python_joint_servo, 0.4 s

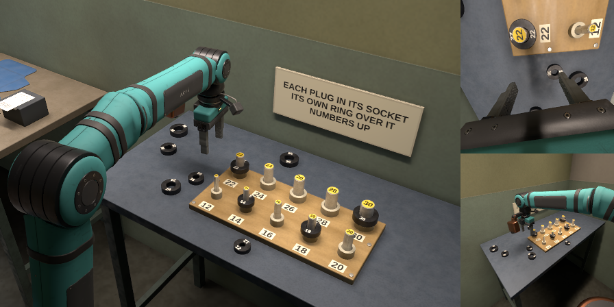R joints -7 7 91 0 82 -88, 727 77 95, 0 0 -100, -100 -8 0, 75. Camera -194 -516 830, 71 41 -58, 50 -86 0
arm.servo_j([-0.116, 0.126, 1.588, -0.003, 1.429, -1.536])
arm.gripper.move(0.075)

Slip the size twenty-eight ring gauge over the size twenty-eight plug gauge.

arm.servo_j([-0.236, 0.257, 1.466, -0.005, 1.417, -1.188])
